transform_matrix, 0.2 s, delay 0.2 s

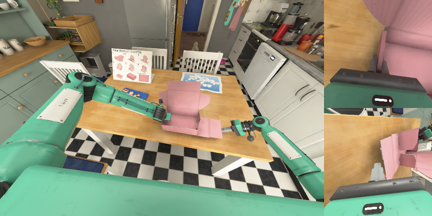R 541 -353 33, 9 76 -64, 10 64 76, 0. L 610 33 27, 49 -17 -86, -13 -98 12, 9. Base. Head 6 49. Camera 133 7 684, 65 7 -75, 11 -99 0
right matrix: -0.990 0.102 0.093 0.541 0.137 0.636 0.759 -0.353 0.019 0.765 -0.644 0.033; gripper: 0.000
left matrix: 0.863 -0.133 0.487 0.610 -0.056 -0.984 -0.170 0.033 0.502 0.120 -0.856 0.027; gripper: 0.009
base: 0.000 0.000 0.000
head: 0.108 0.848

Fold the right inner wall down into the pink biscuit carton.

right matrix: -0.990 0.089 0.106 0.547 0.138 0.568 0.811 -0.318 0.012 0.818 -0.575 0.074; gripper: 0.052
left matrix: 0.856 -0.135 0.499 0.610 -0.073 -0.987 -0.141 0.033 0.511 0.084 -0.855 0.024; gripper: 0.006
head: 0.106 0.847
